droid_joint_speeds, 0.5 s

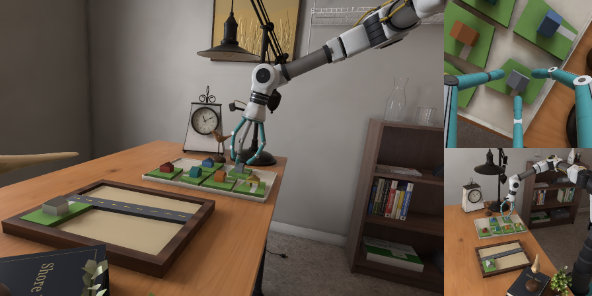R joints 84 98 -110 86 -84 52 -94, 384 -625 64, 21 1 -98, -16 -99 -4, 50, tips 0 -31 200, 27 16 200, -27 16 200. Torso joints 391. Base. Camera 312 265 297, 15 -96 -22, -98 -17 7

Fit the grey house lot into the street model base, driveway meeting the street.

[-0.07, -0.06, -0.07, -0.06, 0.06, -0.13, -0.03, 0.82, 0.000, 0.017, 0.000, -0.014, -0.010, 0.000, 0.016, -0.009, 0.000, 0.000, 0.000, 0.000, 0.000]
